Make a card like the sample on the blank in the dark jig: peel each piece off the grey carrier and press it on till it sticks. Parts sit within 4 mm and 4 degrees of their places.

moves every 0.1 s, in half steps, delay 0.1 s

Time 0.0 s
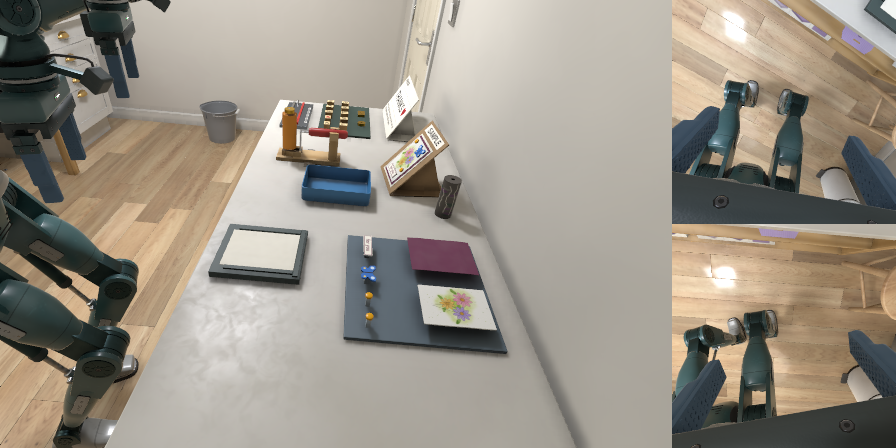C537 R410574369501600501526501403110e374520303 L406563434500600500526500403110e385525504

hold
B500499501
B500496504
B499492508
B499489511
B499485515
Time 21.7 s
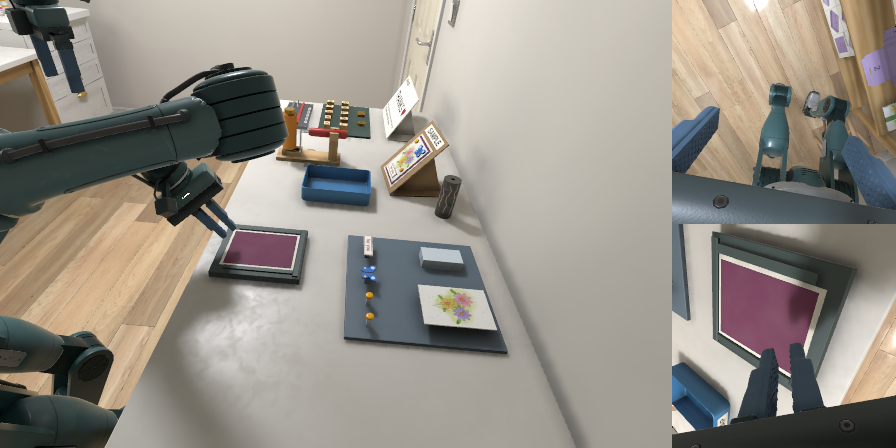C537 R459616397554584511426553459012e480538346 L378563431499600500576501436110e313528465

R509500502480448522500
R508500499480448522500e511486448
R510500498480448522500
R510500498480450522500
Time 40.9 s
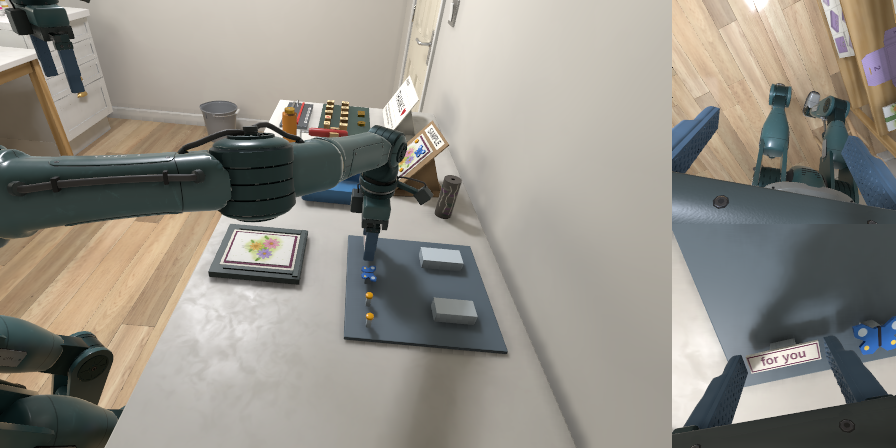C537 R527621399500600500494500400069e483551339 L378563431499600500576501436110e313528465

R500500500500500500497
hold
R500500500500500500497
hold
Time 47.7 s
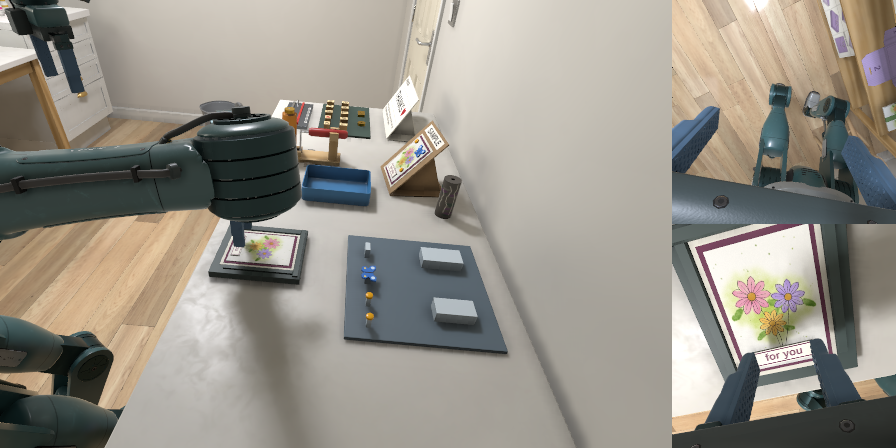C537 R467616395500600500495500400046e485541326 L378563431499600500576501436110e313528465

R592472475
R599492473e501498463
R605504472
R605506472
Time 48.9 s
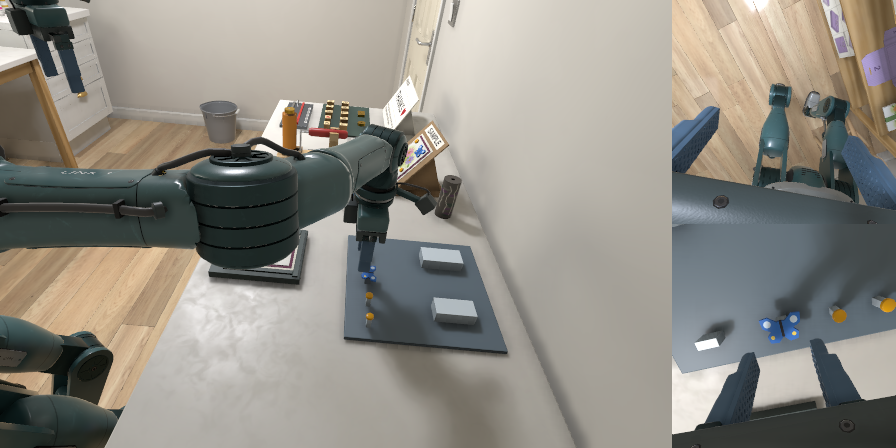C537 R524613379499600500495500400046e486545315 L378563431499600500576501436110e313528465

hold
hold
R508510499500500500504
R518522497
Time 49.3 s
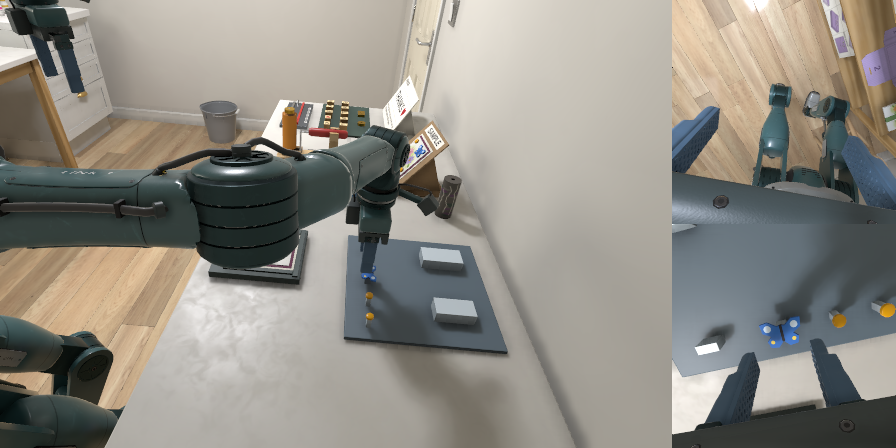C537 R524613379500600500495500400047e486545315 L378563431499600500576501436110e313528465

R520526499
R514524499
R508522499
R503520500
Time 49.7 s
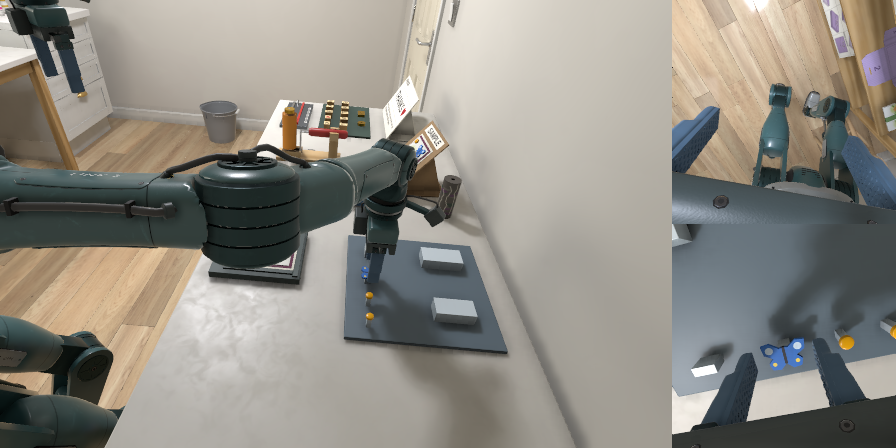C537 R528619379500600500495500400050e486548318 L378563431499600500576501436110e313528465

R500514500
R500504500
hold
hold
R500500500500500500497
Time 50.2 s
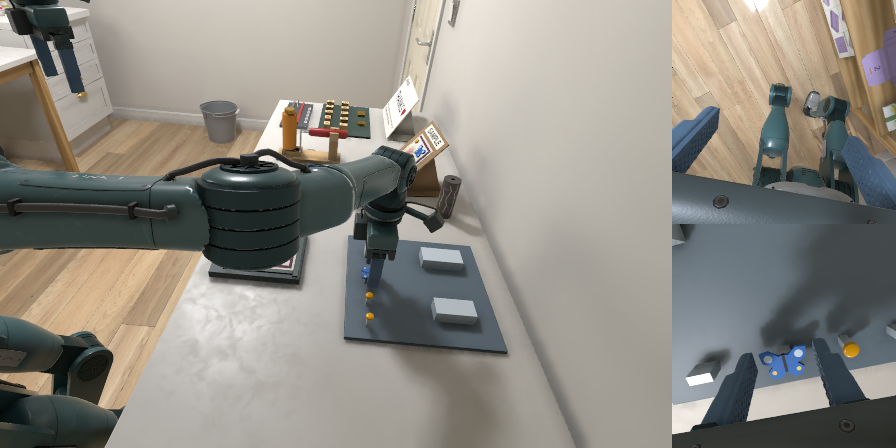C537 R528621379500600500495500400050e487549318 L378563431499600500576501436110e313528465

hold
R500500500500500500497
hold
R500500500500500500497
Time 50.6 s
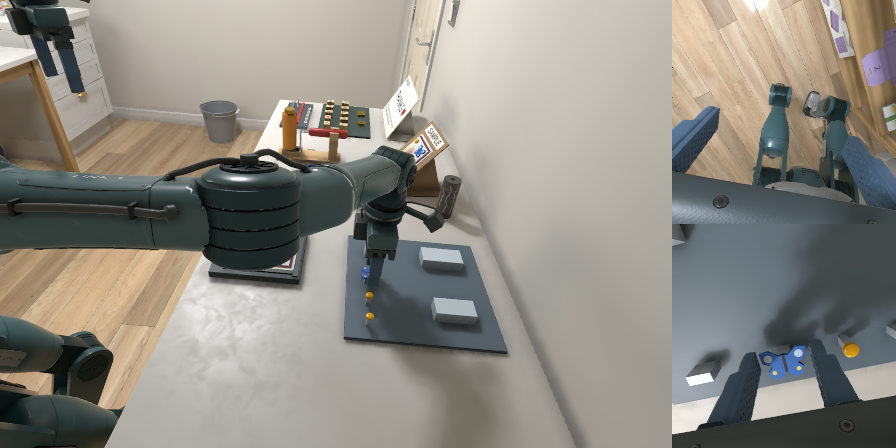C537 R528621379500600500495500400044e487549318 L378563431499600500576501436110e313528465

hold
R500500500500500500497
hold
R500500500499500499497
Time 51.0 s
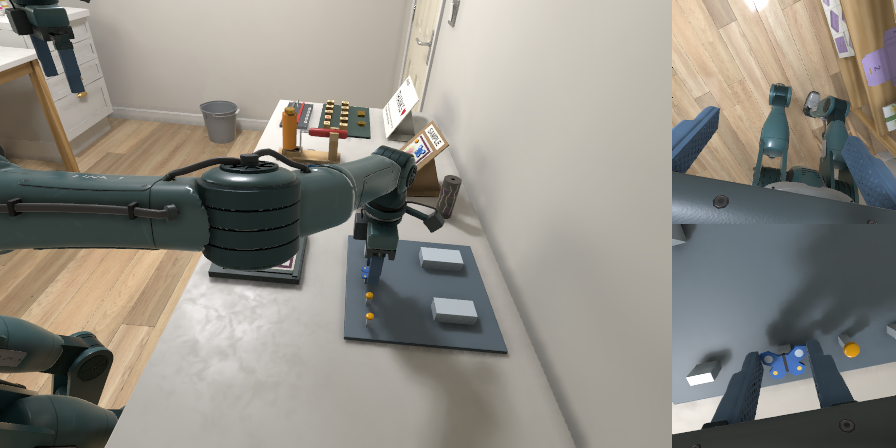C537 R528621379500600500495500400040e487549318 L378563431499600500576501436110e313528465

hold
R500500500500500500497
hold
hold
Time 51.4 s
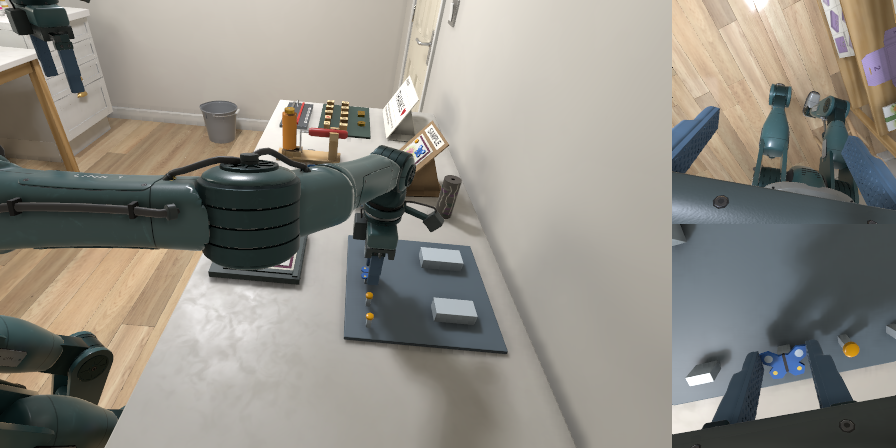C537 R528621379500600500495500400039e486549319 L378563431499600500576501436110e313528465

R499484501e499486499
R492470503
R471464509
R446470513
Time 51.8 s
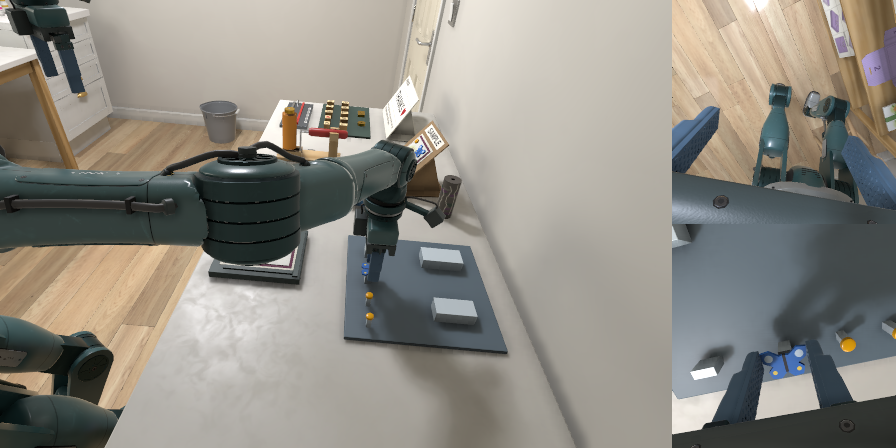C537 R527618379500600500495500400039e486547318 L378563431499600500576501436110e313528465

R422486519
R408504523
R401512524
R400514526
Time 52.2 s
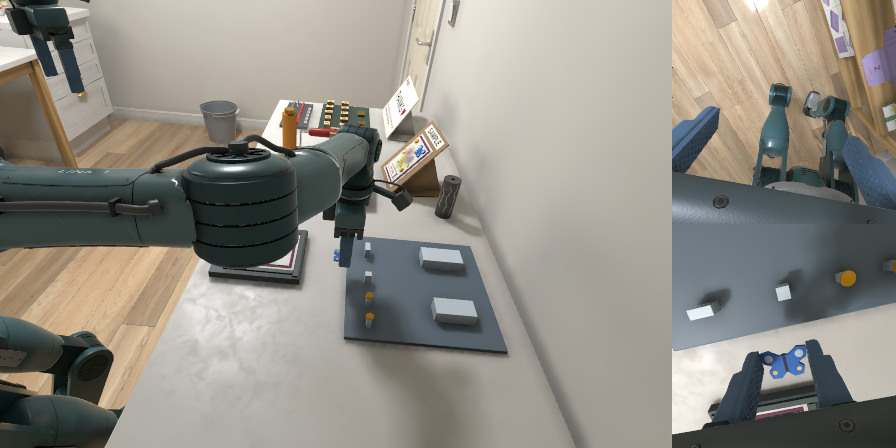C537 R512615383500600500495500400039e486544314 L378563431499600500576501436110e313528465

R400514526501502501500e499490513
R407514524e500490518
R426510517e500496518
R448506513e501502511
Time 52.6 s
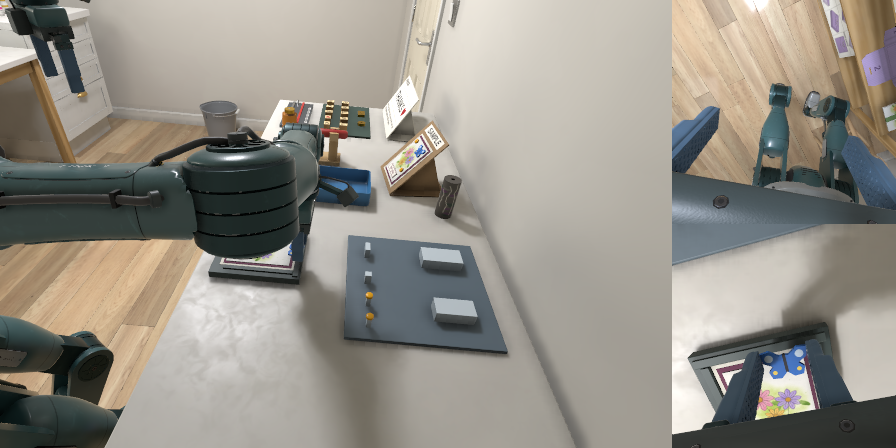C537 R491618388501600500494500400039e486543316 L378563431499600500576501436110e313528465

R475502507
hold
R499502499
hold
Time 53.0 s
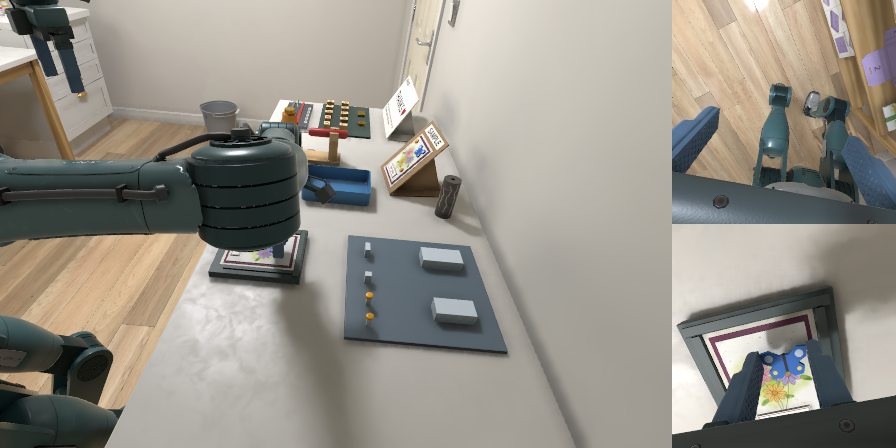C537 R484619390500600500494500400039e486543318 L378563431499600500576501436110e313527465

R500502500
R506510500
R508518499
R508518499
R506514500
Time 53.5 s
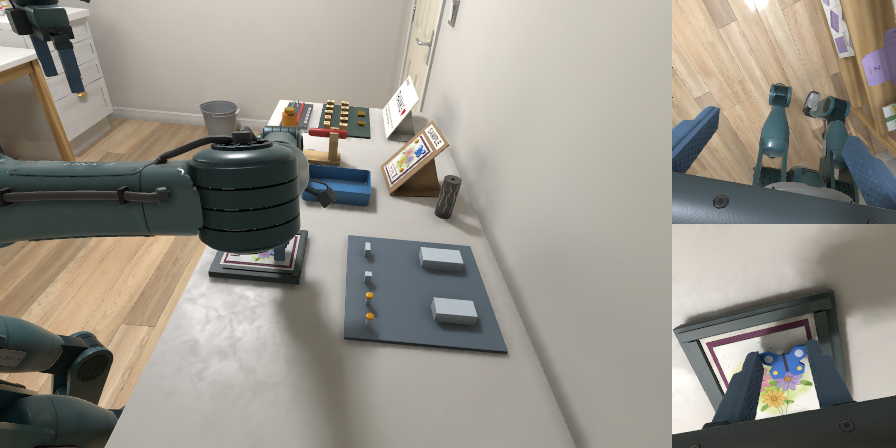C537 R485621390500600500494500400039e486544318 L378563431499600500576501436110e313527465

R503512500
R500510500
R500506500
hold
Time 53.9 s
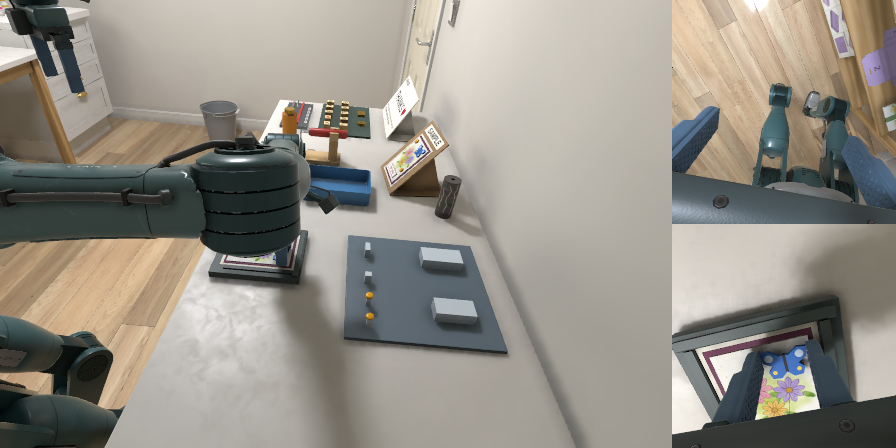C537 R486623390500600500494500400039e486545319 L378563431499600500576501436110e313527465

hold
R500500500500500500506
hold
hold
hold
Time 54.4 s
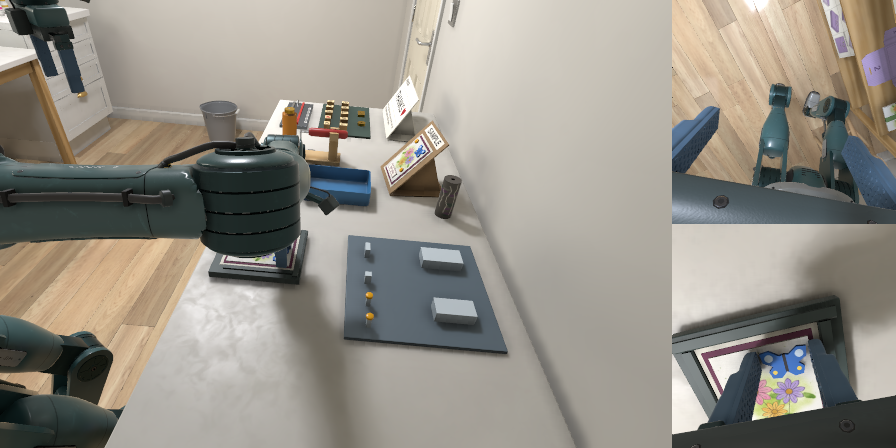C537 R486624390500600500494500400045e486545319 L378563431499600500576501436110e313527465

R500498500
R500490500
R500482500
hold
R500496500
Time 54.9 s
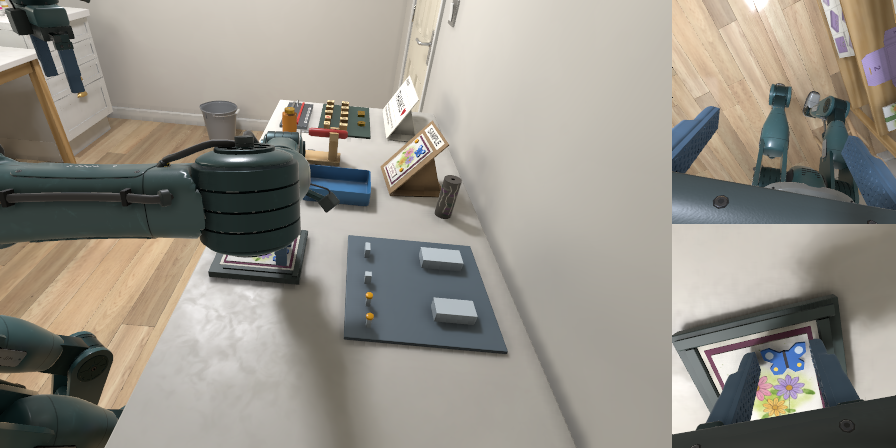C537 R486622390500600500494500400045e486544318 L378563431499600500576501436110e313527465

hold
hold
R497502500500500500478
R494504500
R496506499
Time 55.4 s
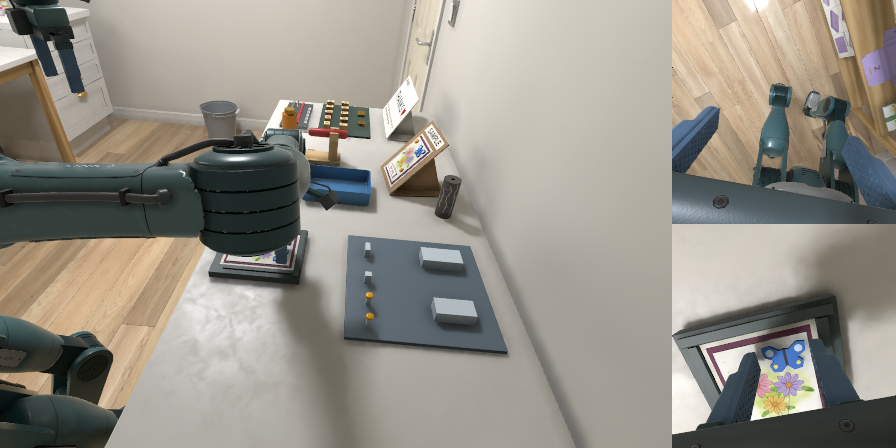C537 R486621390500600500494500400044e486544318 L378563431499600500576501436110e313527465

R499508499
R500510500
R500512500
hold
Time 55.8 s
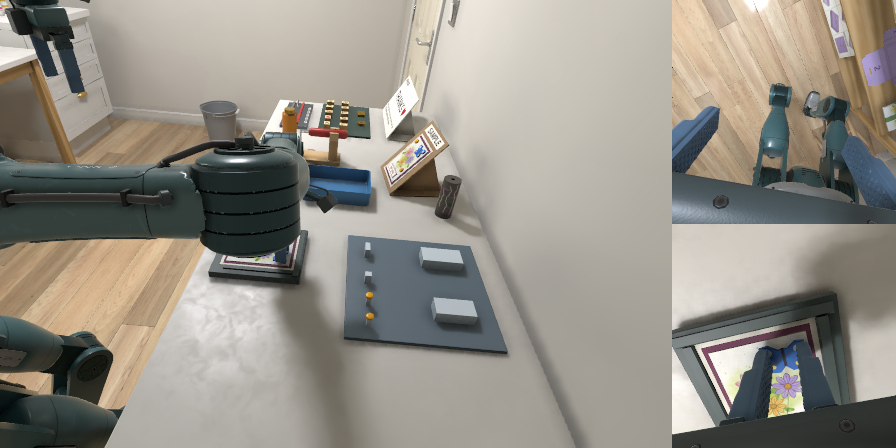C537 R485623390500600500494500400023e486545318 L378563431499600500576501436110e313527465

hold
hold
R500494500
R501482499
R510470495
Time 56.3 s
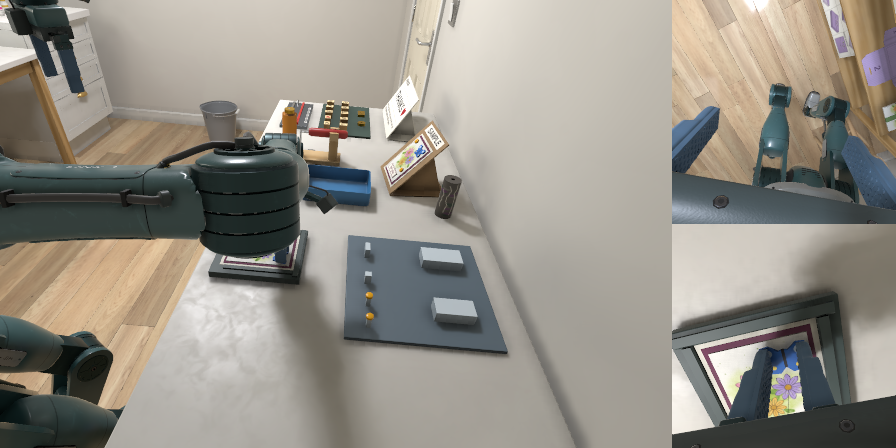C537 R485623390500600500494500400023e486545318 L378563431499600500576501436110e313527465

R519464488
R537456477
R553454467
R568468456
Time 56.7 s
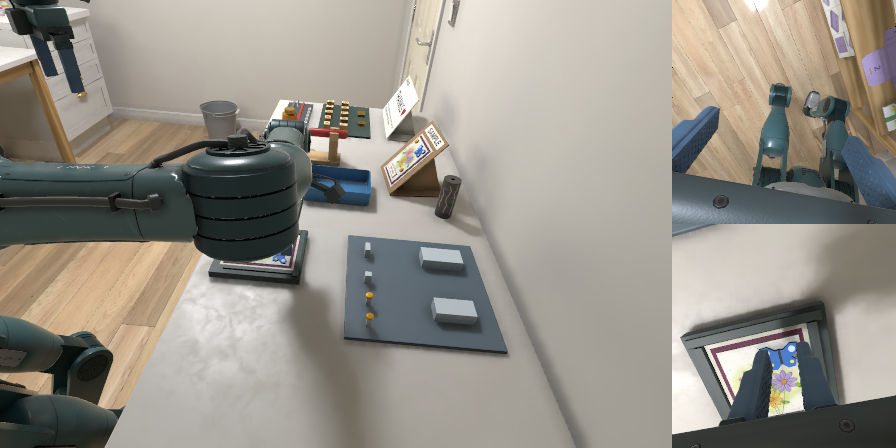C537 R489615387500600500494500400023e486543314 L378563431499600500576501436110e313527465

R576486450e495494461
R579500447
R579506450499498499500
R576508450
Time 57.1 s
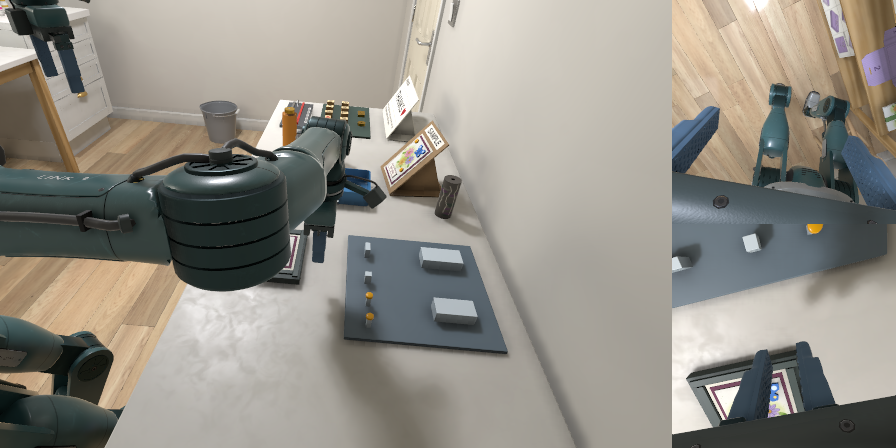C537 R505611377500600500494500400023e485542305 L378563431499600500576501436110e313528465

R572508452
R556506461
R538504475
R518502489
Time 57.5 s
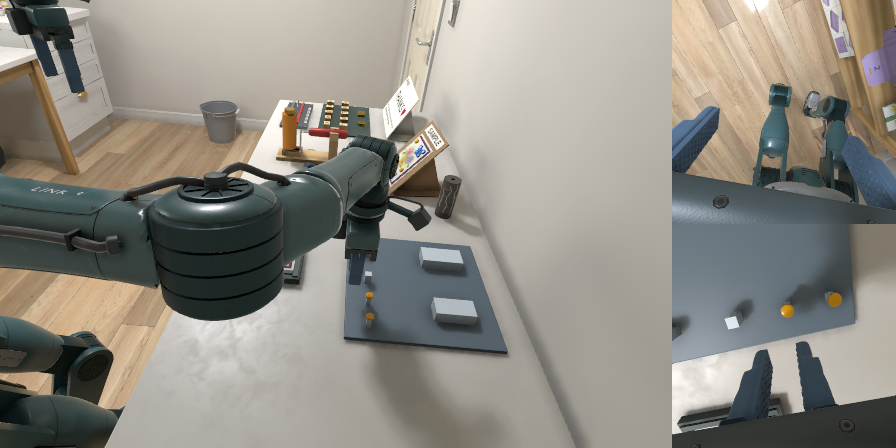C537 R520613367500600500495500400023e485544302 L378563431499600500576501436110e313528465

R505500497
hold
hold
R508512499
R515524498
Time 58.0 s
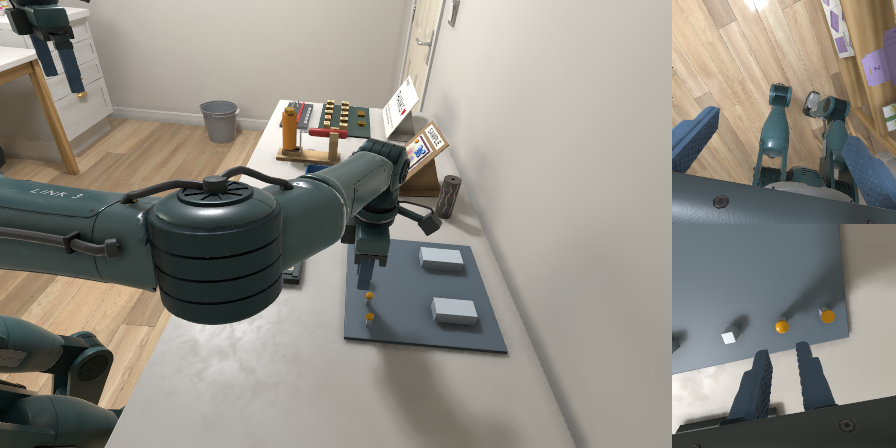C537 R522613365500600500495500400023e485544301 L378563431499600500576501436110e313528465

R517530496
R513526498
R507524498
R503520500
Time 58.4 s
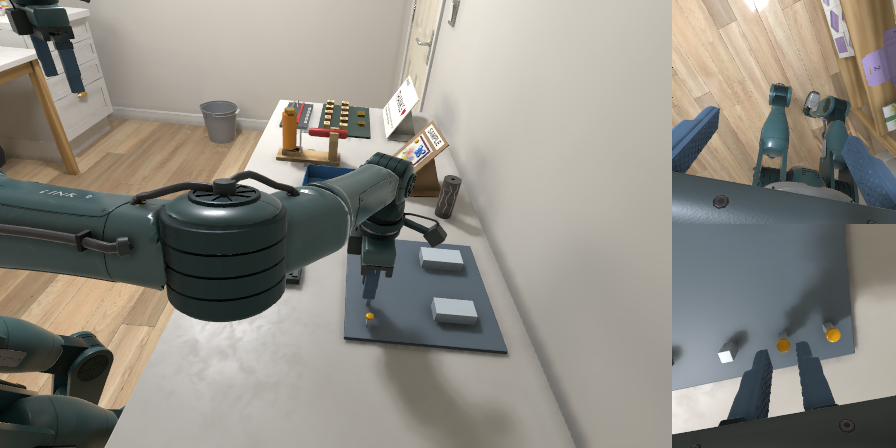C537 R525618365500600500495500400023e485546303 L378563431499600500576501436110e313528465

R501512499
hold
R500500500
hold
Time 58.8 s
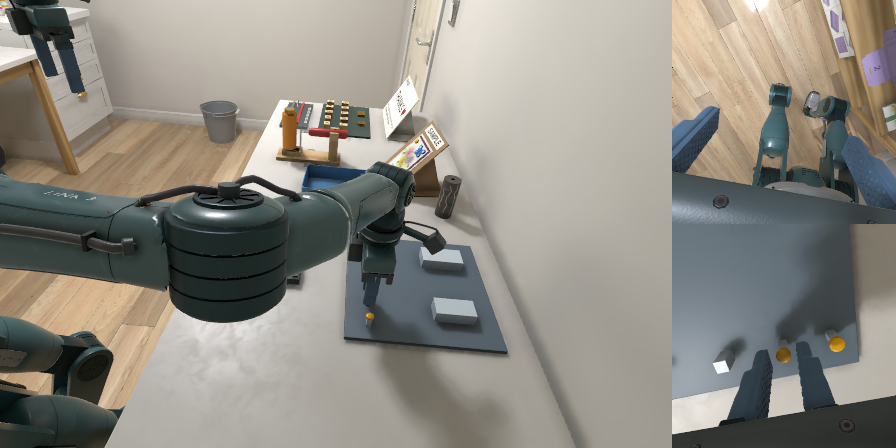C537 R526621364500600500495500400023e485547304 L378563431499600500576501436110e313528465

R500500500500500500497
hold
R500500500500500500497
hold
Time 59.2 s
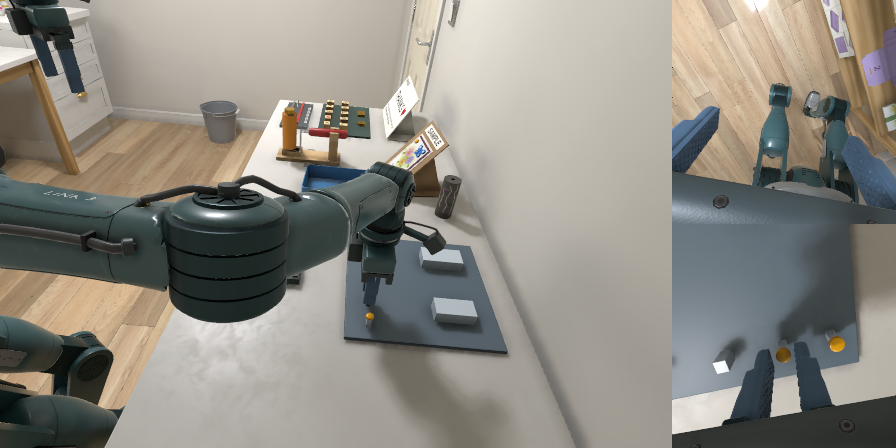C537 R525621364500600500495500400017e485547304 L378563431499600500576501436110e313528465

R500500500500500500497
hold
R500500500500500500497
hold
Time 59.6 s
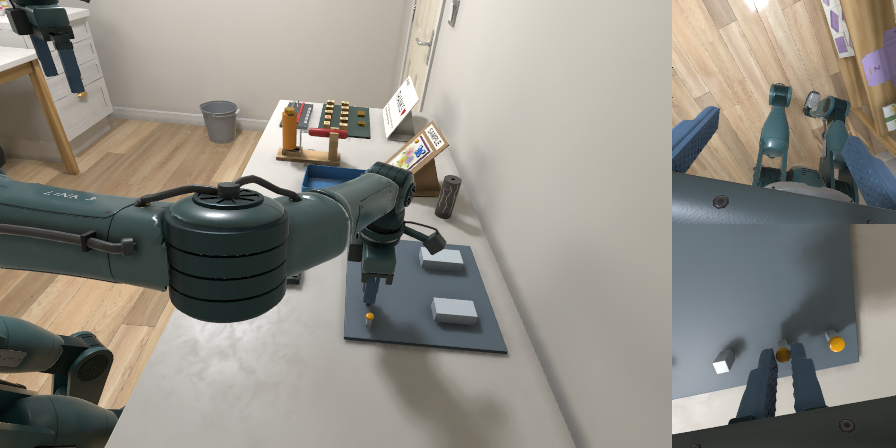C537 R525621364500600500495500400012e485547304 L378563431499600500576501436110e313528465

R500500500500500500497
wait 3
R497486503
R493470507
R480462520
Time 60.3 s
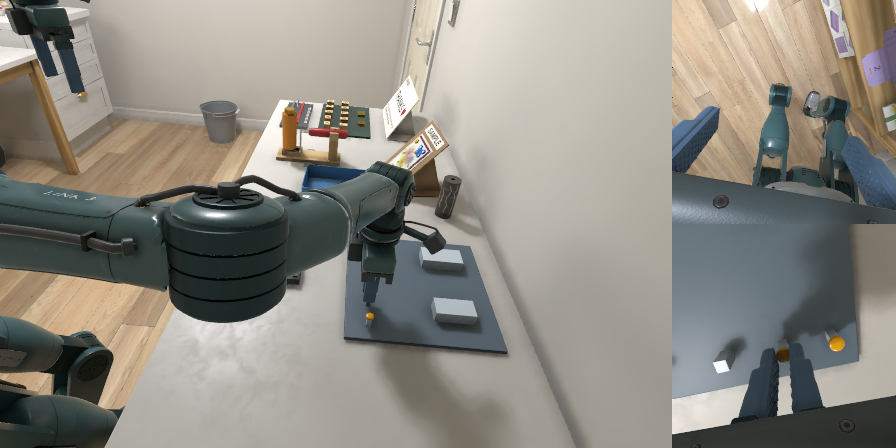C537 R525620365500600500495500400012e485547304 L378563431499600500576501436110e313528465

R461468535e501478511
R442484553e503482524
R430500567
R425512570
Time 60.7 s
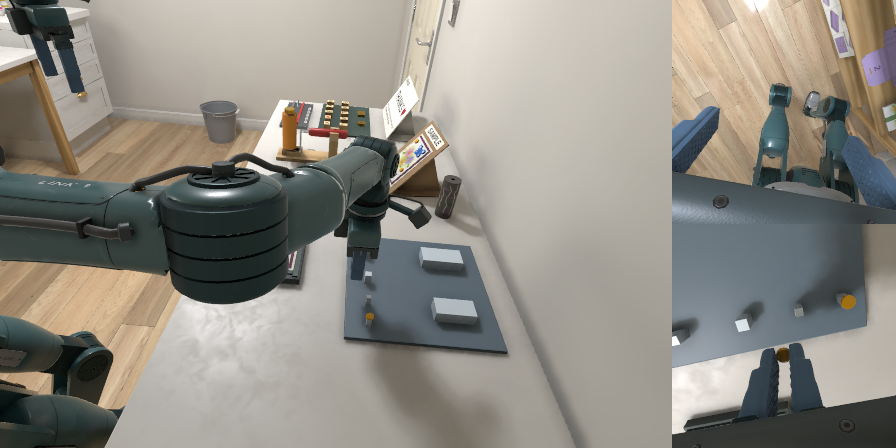C537 R518613372500600500495500400012e485543306 L378563431499600500576501436110e313527465

R424512571
R424510571
R422510570
R425510567e497492561
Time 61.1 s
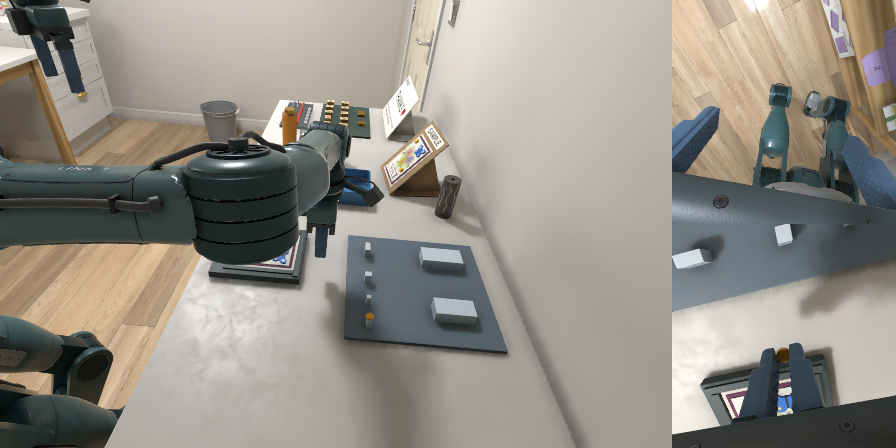C537 R501616387500600499495499400012e486543316 L378563431499600500576501436110e313527465

R432508565
R445506553
R461506535501500501500
R480502517
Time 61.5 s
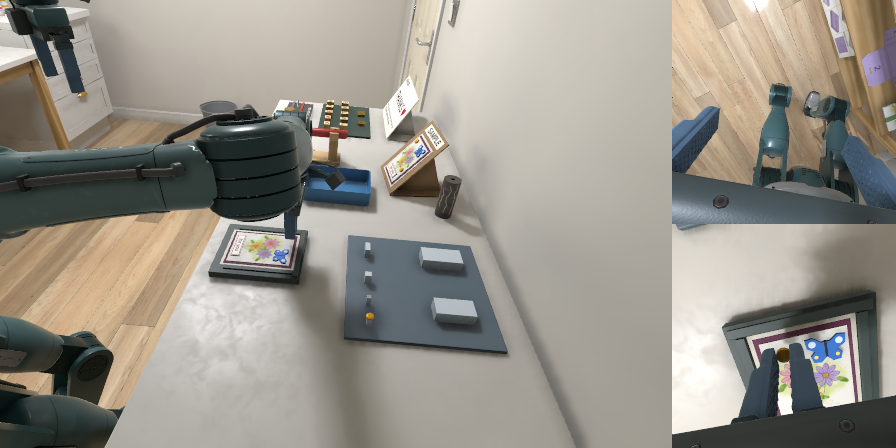C537 R487618401500600499495499400012e485543329 L378563431499600500576501436110e313528465

hold
hold
hold
R506512500
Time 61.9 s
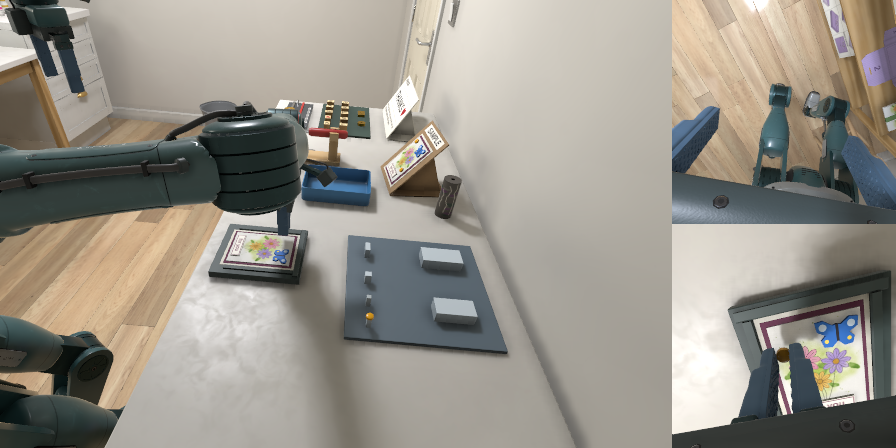C537 R484618403500600500495500400012e485543331 L378563431499600500576501436110e313528465

R508522499
R508522499
R506516500
R503512500
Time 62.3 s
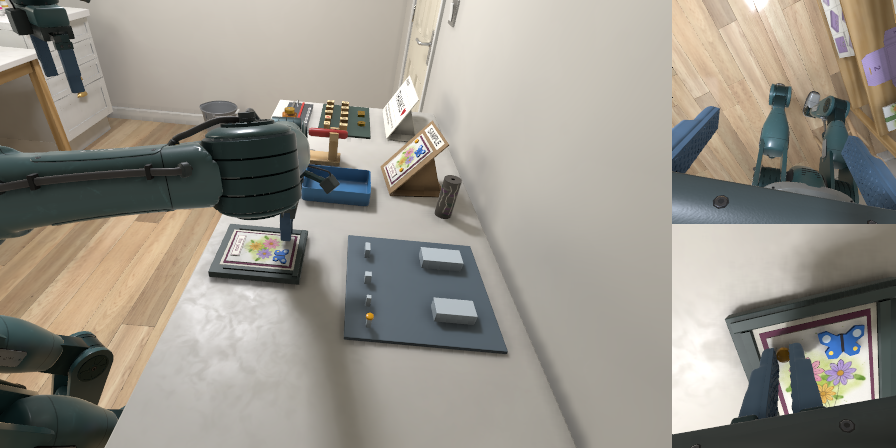C537 R486622403500600500495500400012e485544331 L378563431499600500576501436110e313528465

R501512499
hold
R500502500
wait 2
R500502500500500500506
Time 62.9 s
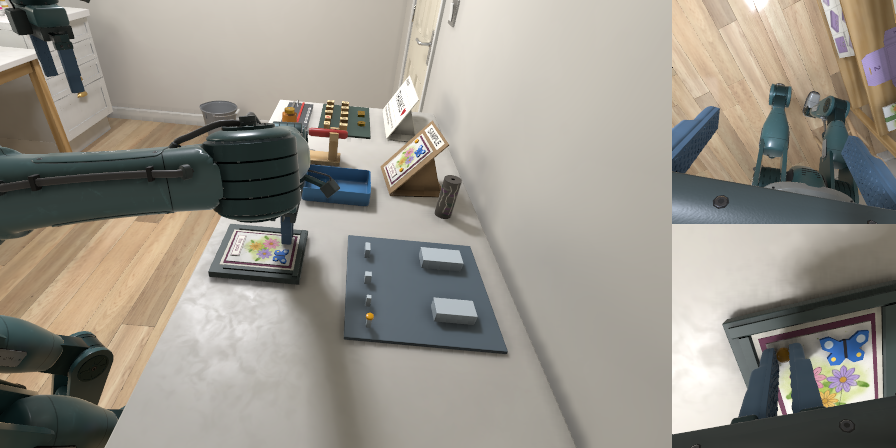C537 R486623403500600500495500400012e485545331 L378563431499600500576501436110e313528465

hold
hold
hold
R500494500
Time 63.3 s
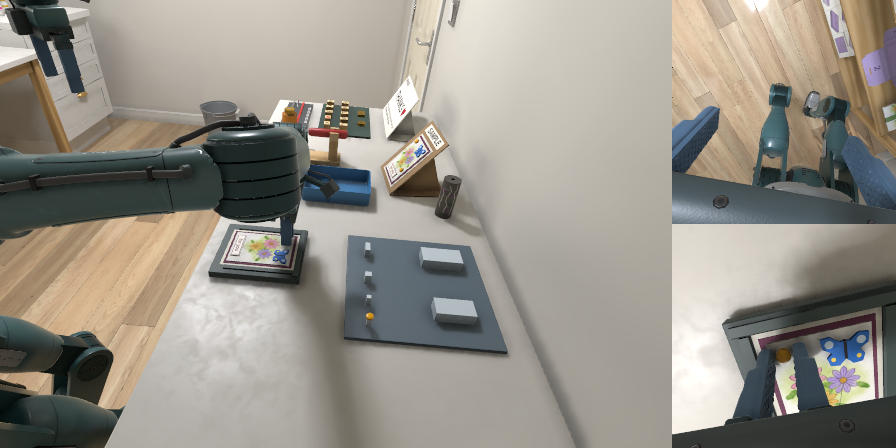C537 R486624403500600500495500400017e485546331 L378563431499600500576501436110e313528465

R500482500
R500480500
R500488500
hold
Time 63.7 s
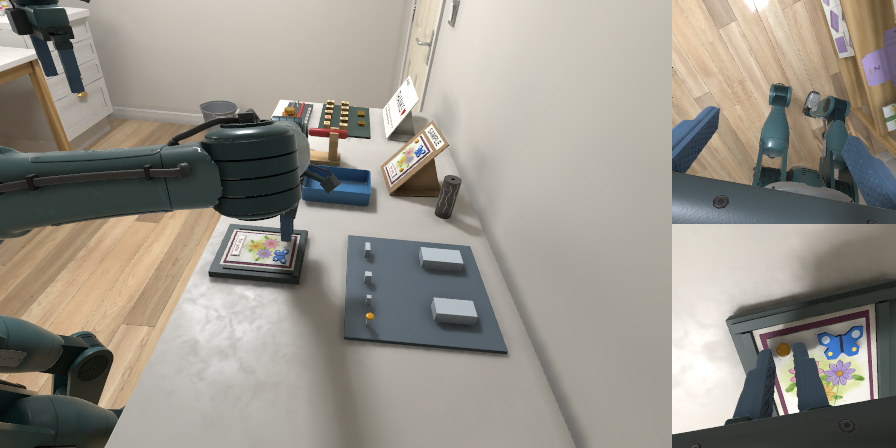C537 R486621403500600500495500400018e485544331 L378563431499600500576501436110e313528465

hold
hold
R501504501500500500483
R503506500
R501508499
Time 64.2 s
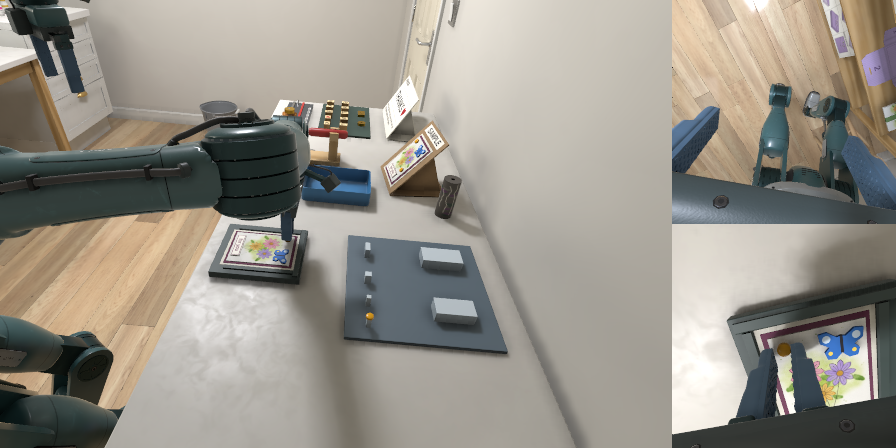C537 R486621403500600500495500400010e485544331 L378563431499600500576501436110e313528465

R501508499
R500510500
R500512500
hold
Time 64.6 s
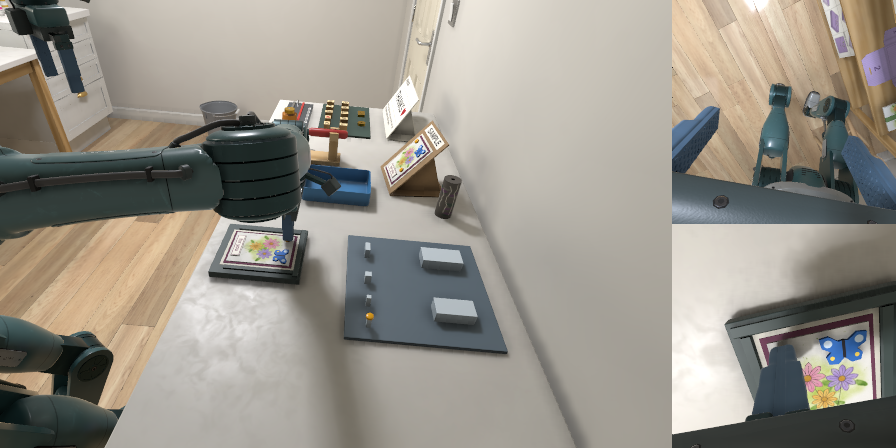C537 R486622403500600500495500400000e485545331 L378563431499600500576501436110e313528465

hold
R499508499
R499506499
R499494499
R499480499
R500480500
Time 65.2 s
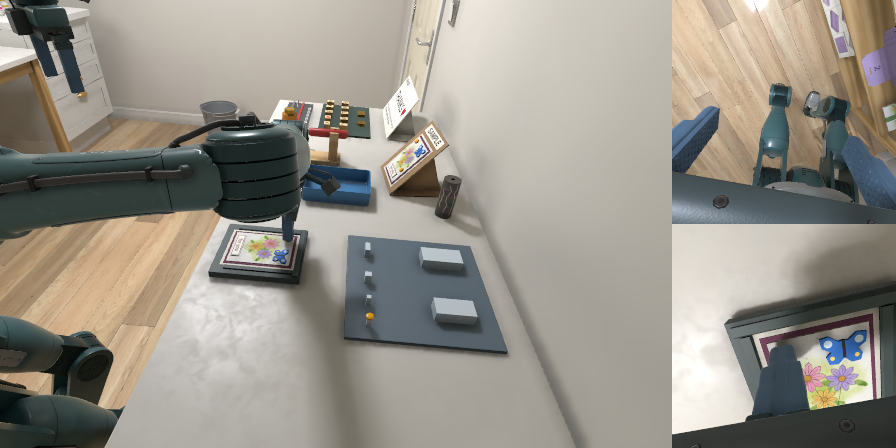C537 R486622402500600500495500400000e485545331 L378563431499600500576501436110e313528465

hold
hold
hold
R508484491500500500523
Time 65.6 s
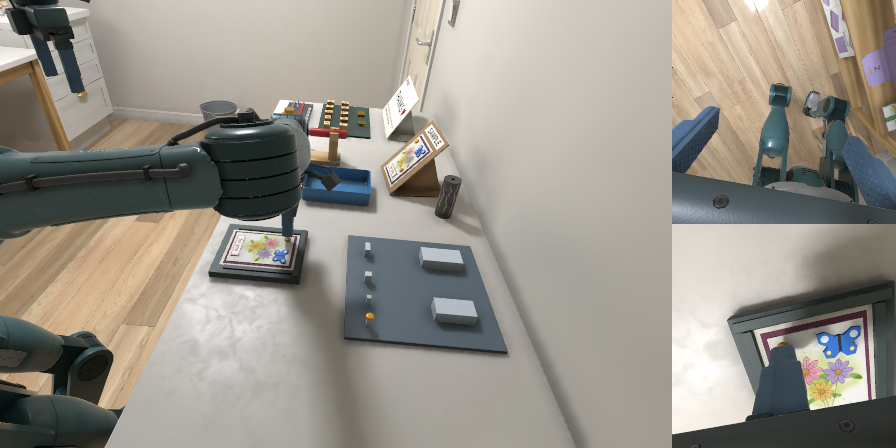C537 R486620402500600500495500400000e485544330 L378563431499600500576501436110e313528465

R517468478
R531458458
R543458439e503482439
R552472426e501486429
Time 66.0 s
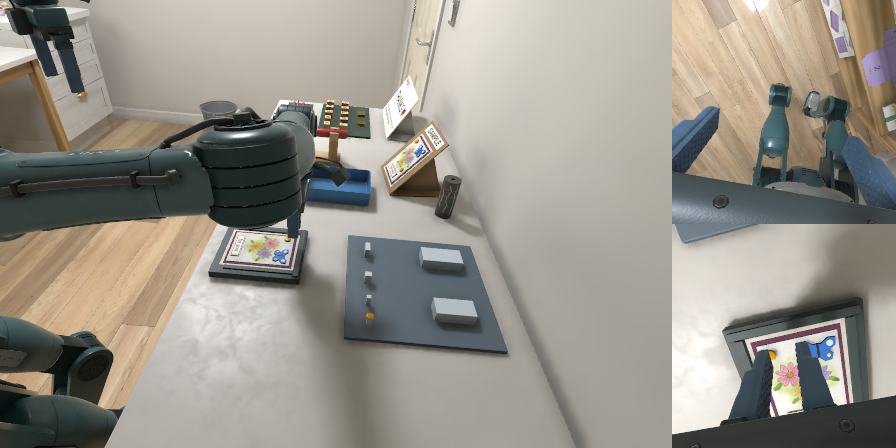C537 R491613396500600500495500400023e486542325 L378563431499600500576501436110e313528465

R557492417
R560504414
R560506417
R559504418
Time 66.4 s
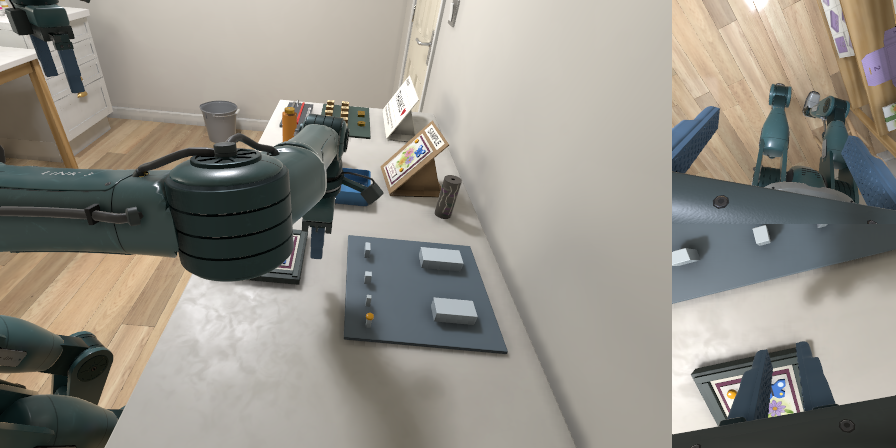C537 R503611378500600500495500400023e486542309 L378563431499600500576501436110e313527465

R560506417
R559506418
R555506423
R542504441
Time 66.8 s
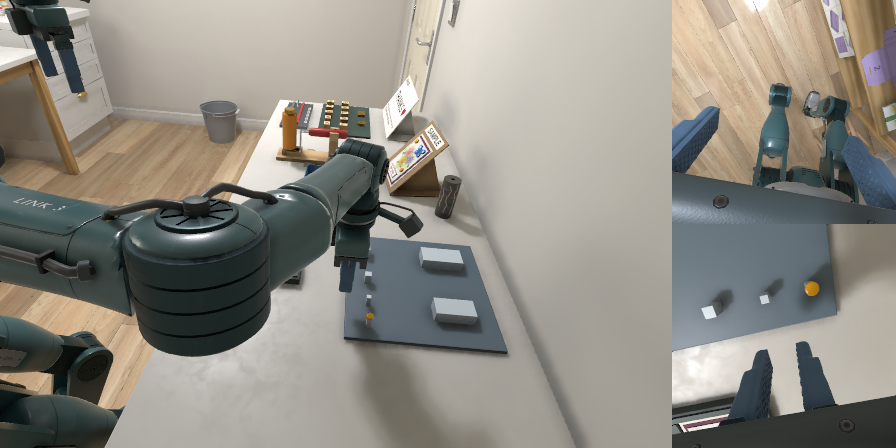C537 R516612361500600500495500400023e483545296 L378563431499600500576501436110e313527465

R529502459
R516500479
hold
hold
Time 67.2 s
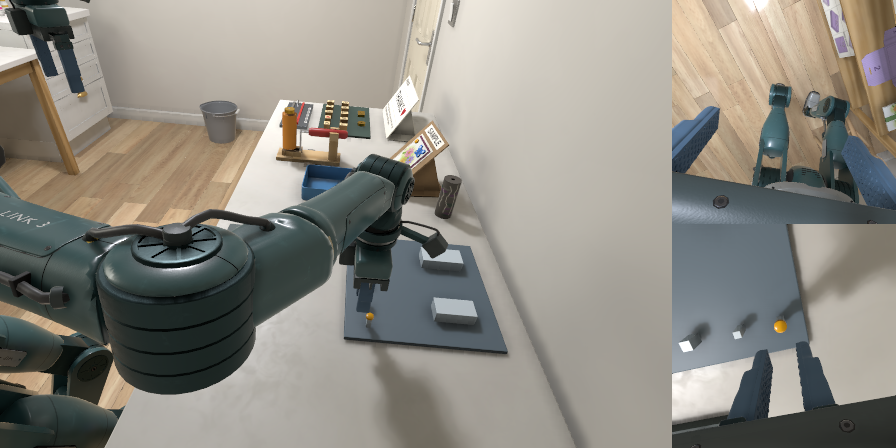C537 R521613353500600500495500400023e482546290 L378563431499600500576501436110e313527465

hold
hold
R508514499
R517526499
R517530499e505498515
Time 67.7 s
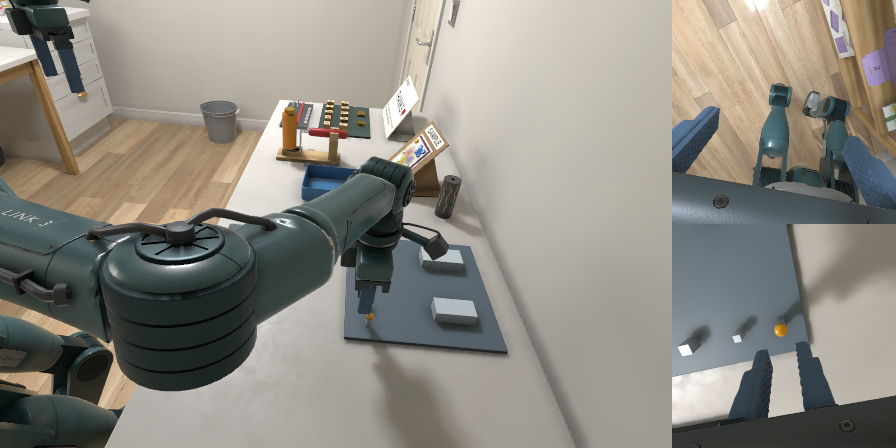C537 R522614353500600500495500400023e482546291 L378563431499600500576501436110e313527465

R511526499
R507522501
R503522500
R501512499
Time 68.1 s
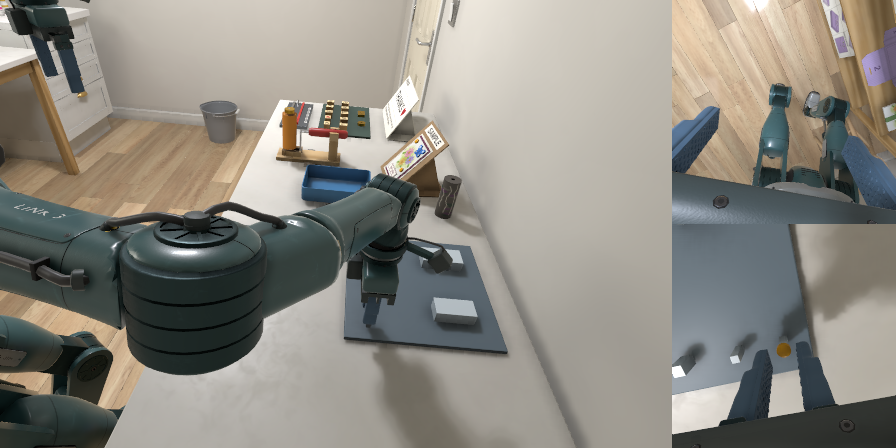C537 R525620353500600500495500400023e483547293 L378563431499600500576501436110e313527465

hold
hold
hold
R500500500500500500497
hold
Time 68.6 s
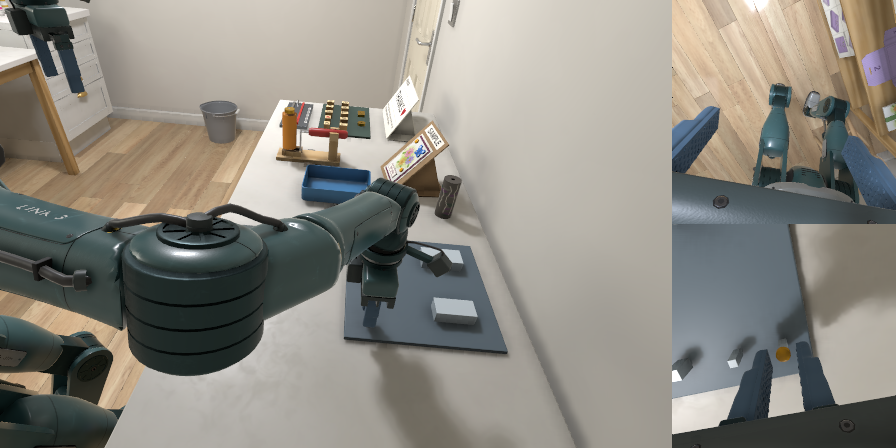C537 R525621353500600500495500400023e483547294 L378563431499600500576501436110e313527465

R500500500500500500497
R500500500500500500497
hold
R500500500500500500497
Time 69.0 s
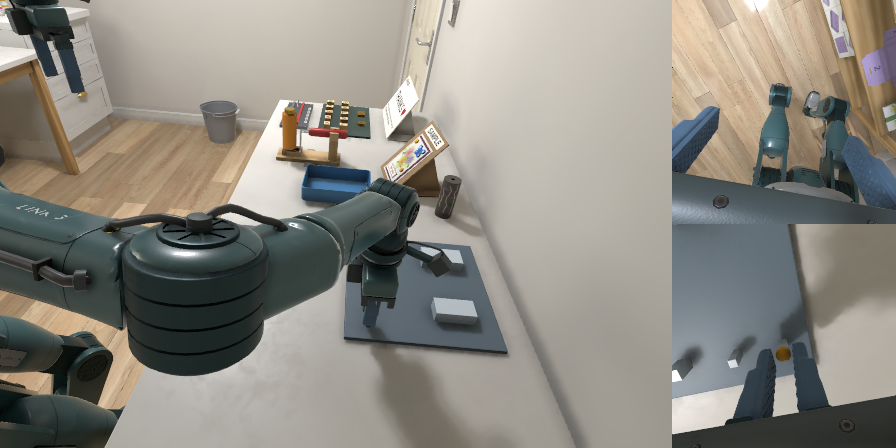C537 R525621353500600500495500400017e483547294 L378563431499600500576501436110e313527465

hold
R500500500500500500497
hold
R500500500500500500497
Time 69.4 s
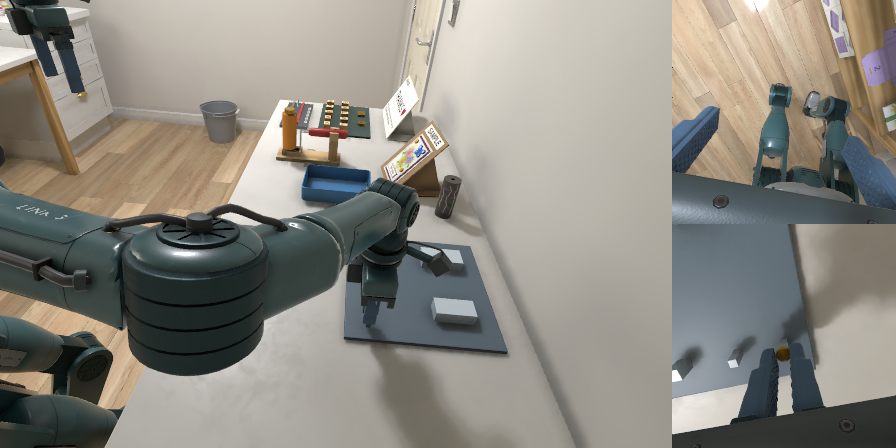C537 R525621353500600500495500400012e483547294 L378563431499600500576501436110e313527465

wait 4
R499486501
R493470505
R475462516
R454466528
